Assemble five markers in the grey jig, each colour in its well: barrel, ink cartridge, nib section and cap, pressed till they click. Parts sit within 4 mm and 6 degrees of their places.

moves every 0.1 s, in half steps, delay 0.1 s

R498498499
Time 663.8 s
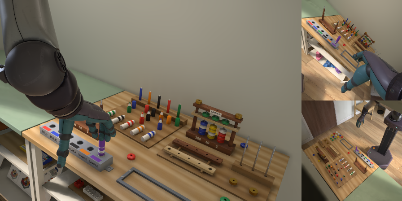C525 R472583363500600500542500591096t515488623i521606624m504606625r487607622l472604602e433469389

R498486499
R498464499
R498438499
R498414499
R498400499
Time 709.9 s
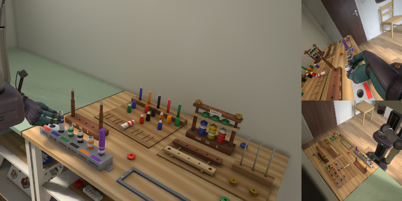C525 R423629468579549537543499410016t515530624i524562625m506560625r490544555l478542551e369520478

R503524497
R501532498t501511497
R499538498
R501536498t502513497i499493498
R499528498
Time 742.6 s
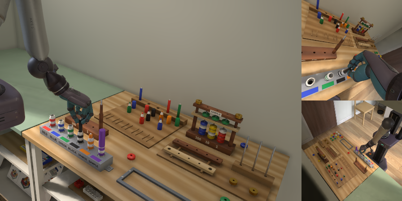C525 R448624453502600500597498526005t515537624i523557625m506557624r490542556l478542551e406488461

R499540496t500502500i500499500m500499500
R499526498t500499500i500501500m500501500
Rt500497500i499503500m500503500
Rt500497500i500504500m500504500
Ri500503500m500503500
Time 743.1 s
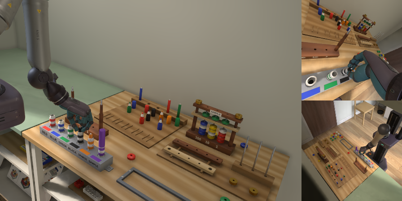C525 R448629453503600501597497526011t515534624i523560625m506560624r490542556l478542551e410495467

Rt500498500m500502500r500499502l500499502
Rt500498500i500501500m500502500r500499504l501497503
R501496498t500494500i500505500m500505500l501498505
R512474505500498500500r500499506l500499503
R527452518l500500502
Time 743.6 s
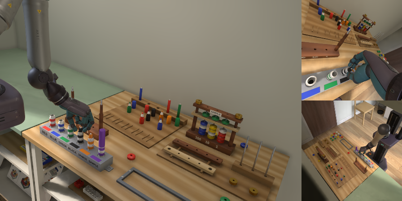C525 R448629453503600500597497526022t514528624i523565625m506565624r490541561l478539556e410494466

R556438539500496500500m500502501r500499505l500500502
R584440558500496500500m500501501r500500502
R604448574500494500500t501500500r500500502l501500502
R617458581501494502500
R620464584501494502500l501500502
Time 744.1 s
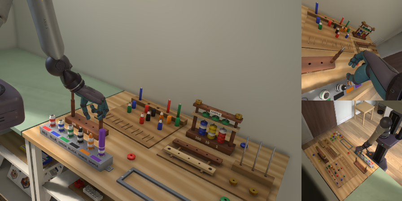C525 R464618465502600500596498529025t515527624i523566625m506567625r490540566l479539558e410484456

R622470585500494500500
R622474585500494500500l500500501
R620478586500494500500
R620484586500494500500
R620488586500494500500
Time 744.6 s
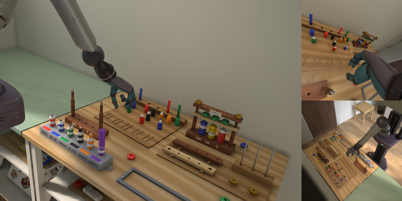C525 R488613482501600500594499533025t515527624i523566625m506567625r490540566l479539560e418487456

R620492586500494500500
R622494585500494500500
R622500585502494499500
R622504585502494499500
R620510586502494499500
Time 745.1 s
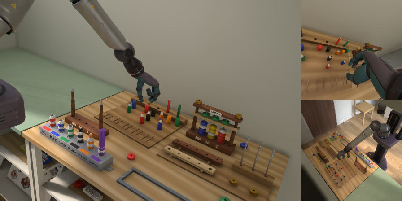C525 R512613499500600500593500537025t515527624i523566625m506567625r490540566l479539560e431498461

R620514586
R618520586500494500500
R618524586500494500500
R610528580502494499500
R603532574502494499500
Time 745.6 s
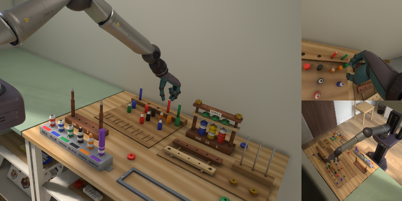C525 R536617517500600499591501541025t515527624i523566625m506567625r490540566l479539560e446520464

R584530560
R564526547
R539518529
R519508516
hold
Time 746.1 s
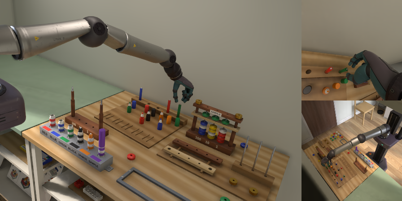C525 R549622526500600499591501542025t515527624i523566625m506567625r490540566l479539560e456544462

hold
R499498498
hold
R499504498
R498518499500498500500
R498532499t500504501i500492501m500495500
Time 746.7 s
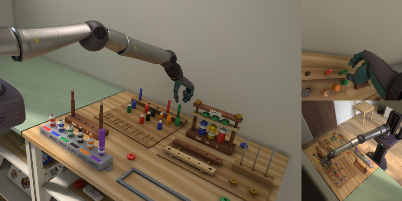C525 R549623526500600500591500542025t515527624i523566625m506567625r490540566l479539560e457546461

R498542499
R499538498t500505500i500495500m500494500
Rt500506500i500497500m500495500
R497510497502500499500t500505499i500496499m500498499l500500499
Rt500502500i500499500m500498500l501500500
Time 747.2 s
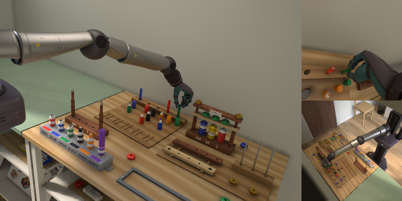C525 R549630526500600500590500543010t515534625i524558626m506559625r490540566l478539559e458552461

Rt500503499i500497499m500498499
R498498499t500507498i499496499m500496499r500500498l500500498
R498488499t500505498i499497499m500497499r500500497l500500497
R497458497t501504499i499497499
R487430491t501505499i499496499r500500497l501501498
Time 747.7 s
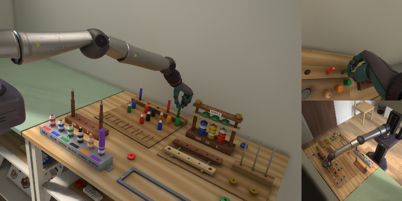C525 R549629526500600500590500543007t515536624i523557625m506557625r490540563l479539557e457550461

R468414480500502500500t502507498m500498499r500500497l501501498
R446412469i499495498l501501498
R426414456500504500500m500497499r500500497l500500498
R409414446500504500500t501507498i499494498l500500498
R394416437498506501500r500501497l500500498
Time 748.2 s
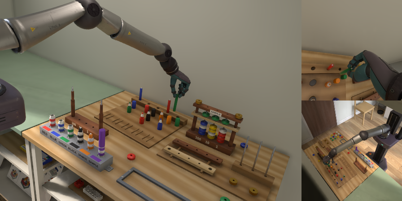C525 R539612521501600501591499541006t515536624i523557625m507556624r490540560l479540554e448521464

R386418431t501509498m499497499l500501498
R384420430498506501500t502510497i499494498m499496498r500501498
R383424428t502511497r500501499l500501499
R381428426498506501500i499493498r500501499l500501499
R379434427498506501500
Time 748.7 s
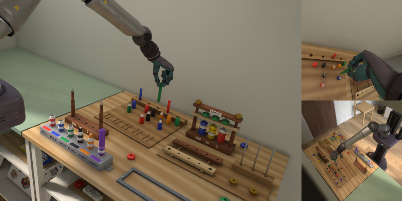C525 R517596508501600501592499538005t515537624i524557626m506556624r490541557l478541551e428494459

R379438425498506501500
R379442425498506501500i498492497r499501499
R376450421
R374456422498506501500
R371468420
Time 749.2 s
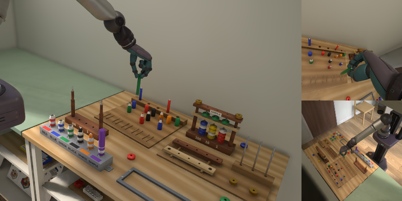C525 R492585494502600500594499535004t515537624i524557626m506555624r490542556l478542551e406478449

R369476421498506501500
R369490419498506501500
R369504419498506501500
R371522420500506500500
R376538423500506500500
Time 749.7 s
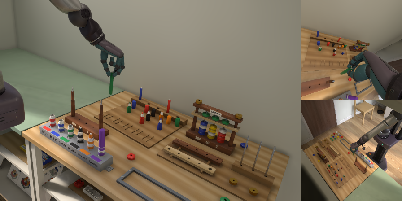C525 R466583478502600500595499531004t515537624i524557626m506555624r490542556l478542551e382472438

R381556426500506500500
R388574430498506501500
R398588436t501506498i499493498m501499500r500501500
R410596441498504501500
R427592451500504500500
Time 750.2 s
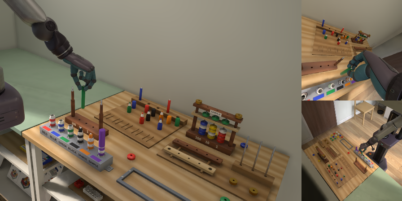C525 R444598466502600499596498528005t515536624i524557626m506556624r490543556l478542551e365477440

R447578462500504500500i498494498
R466556474
hold
hold
hold
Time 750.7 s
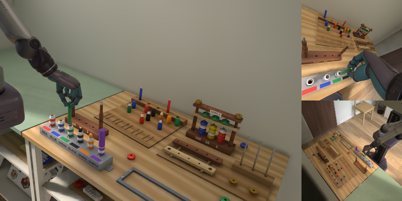C525 R436609461502600499596498526005t515536624i524557626m507556624r490543556l478542551e361484448

R499500498
hold
R500500500
R503502503502500499500
R506506509
hold
R503506505502500499500
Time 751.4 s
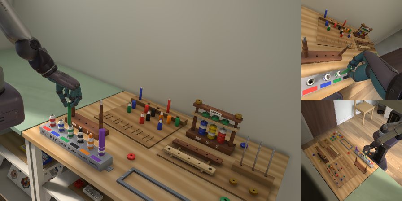C525 R437609462502600500596498526005t515536624i524557626m507556624r490543556l478542551e361485449

R502510499
R501514498t502507498r500500501l501499501
R501518498
R501518498
R501514496
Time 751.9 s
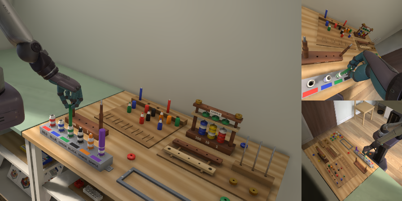C525 R437612462502600500596498526005t515536624i524557626m507556624r490543557l479541552e362487452

hold
hold
hold
R501502498
R501518496502500499500
R500538494506500498500
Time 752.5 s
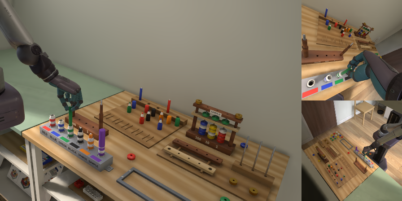C525 R437613462502600500596498526005t515536624i524557626m507556624r490543557l479541552e363489454

R499560490508500498500
R497572490508500498500
R498568492
R499558496t502505499i499495498
R499540498t501502500i500498500m500499500
